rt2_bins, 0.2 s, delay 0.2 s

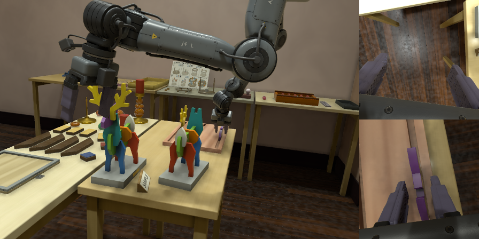R 182 -468 34, 0 -55 -84, -100 1 0, 36. L 424 400 284, 22 1 -98, -33 -94 -8, 94. Base. Camera 77 986 452, 21 -94 -25, -97 -23 6

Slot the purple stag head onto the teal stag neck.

0 128 128 128 128 128 128 254 128 128 128 128 128 128 0 128 128 128
